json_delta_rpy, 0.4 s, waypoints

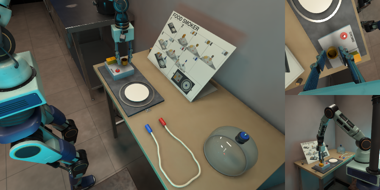R 497 45 85, 0 0 -100, -99 17 0, 46. Base. Camera 204 -604 586, 37 56 -74, 86 -51 4

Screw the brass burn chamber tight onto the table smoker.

{"arm": {"position": {"x": 0.2, "y": -0.9, "z": 1.0}, "rotation": {"roll": 0.0, "pitch": 0.1, "yaw": 48.9}}, "base": {"forward": 0.0, "left": 0.1, "turn_left": 0.0}}
